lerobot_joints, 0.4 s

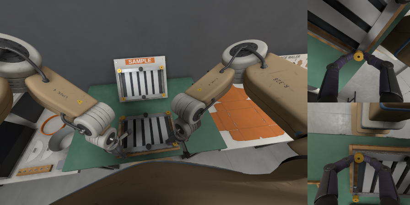R joints 88 8 -118 127 -68 -18 116, 215 -139 52, -1 0 -100, -1 100 0, 18, tips 0 -18 145, 0 17 146. L joints 98 1 -130 127 -53 -17 -117, 217 137 51, 0 0 -100, -82 -57 0, 19, tips 0 18 145, 0 -18 146. Torso joints 606. Base. Camera 89 -10 606, 58 -8 -81, -14 -99 0
{"right_j1.pos": 88.3, "right_j2.pos": 7.7, "right_j3.pos": -118.3, "right_j4.pos": 127.5, "right_j5.pos": -67.7, "right_j6.pos": -18.4, "right_j7.pos": 116.2, "right_grip.pos": 15, "right_thumb_x.pos": 0.0, "right_thumb_y.pos": -17.6, "right_thumb_z.pos": 144.7, "right_index_x.pos": 0.0, "right_index_y.pos": 17.4, "right_index_z.pos": 146.0, "left_j1.pos": 97.7, "left_j2.pos": 0.5, "left_j3.pos": -129.8, "left_j4.pos": 127.4, "left_j5.pos": -52.9, "left_j6.pos": -16.5, "left_j7.pos": -116.6, "left_grip.pos": 15, "left_thumb_x.pos": 0.0, "left_thumb_y.pos": 17.6, "left_thumb_z.pos": 145.2, "left_index_x.pos": 0.0, "left_index_y.pos": -17.7, "left_index_z.pos": 146.0, "t1.pos": 605.8, "forward.pos": 0.0, "left.pos": 0.0, "turn_left.pos": 0.0}

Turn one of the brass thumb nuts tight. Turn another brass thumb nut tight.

{"right_j1.pos": 88.3, "right_j2.pos": 7.6, "right_j3.pos": -118.2, "right_j4.pos": 127.5, "right_j5.pos": -67.9, "right_j6.pos": -18.3, "right_j7.pos": 116.9, "right_grip.pos": 27, "right_thumb_x.pos": 0.0, "right_thumb_y.pos": -27.7, "right_thumb_z.pos": 145.1, "right_index_x.pos": 0.0, "right_index_y.pos": 26.9, "right_index_z.pos": 146.4, "left_j1.pos": 97.9, "left_j2.pos": 0.6, "left_j3.pos": -129.7, "left_j4.pos": 127.6, "left_j5.pos": -52.8, "left_j6.pos": -16.4, "left_j7.pos": -117.3, "left_grip.pos": 27, "left_thumb_x.pos": 0.0, "left_thumb_y.pos": 26.9, "left_thumb_z.pos": 145.5, "left_index_x.pos": 0.0, "left_index_y.pos": -27.0, "left_index_z.pos": 146.5, "t1.pos": 605.8, "forward.pos": 0.1, "left.pos": 0.1, "turn_left.pos": 0.0}
